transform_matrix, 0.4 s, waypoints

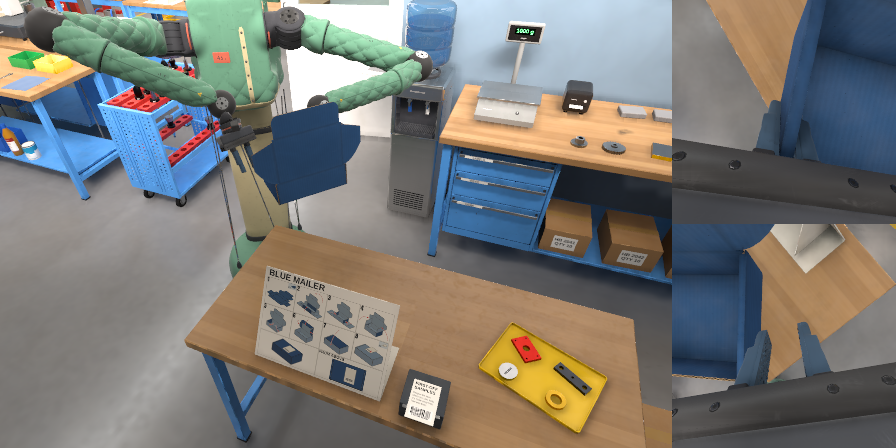R 720 21 446, 43 24 -87, 49 -87 0, 30. L 658 314 363, 49 14 -86, 26 -96 0, 9. Base. Camera 1946 121 1212, -75 11 -65, 18 98 -4
right matrix: 0.757 0.494 0.428 0.720 0.430 -0.870 0.242 0.021 0.492 0.001 -0.871 0.446; gripper: 0.030
left matrix: 0.832 0.265 0.487 0.658 0.228 -0.964 0.136 0.314 0.505 -0.002 -0.863 0.363; gripper: 0.009
base: 0.000 0.000 0.000

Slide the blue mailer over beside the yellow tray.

right matrix: 0.757 0.494 0.427 0.719 0.431 -0.869 0.241 0.022 0.491 0.002 -0.871 0.446
left matrix: 0.831 0.265 0.488 0.658 0.230 -0.964 0.132 0.315 0.506 0.003 -0.863 0.363; gripper: 0.000
base: 0.018 0.050 -0.038
